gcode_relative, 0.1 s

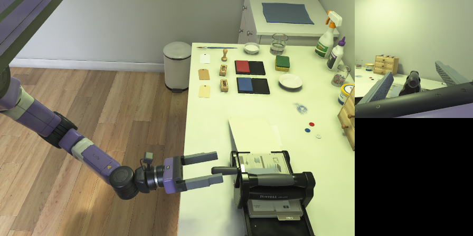R 306 -559 202, 15 -97 19, -92 -7 37, 102. Camera -165 -495 863, 70 6 -71, 8 -100 -1

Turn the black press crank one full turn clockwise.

G91 G1 X1.1 Y-7.1 Z-2.4 A-2.3 B-0.2 C1.0 S62.0
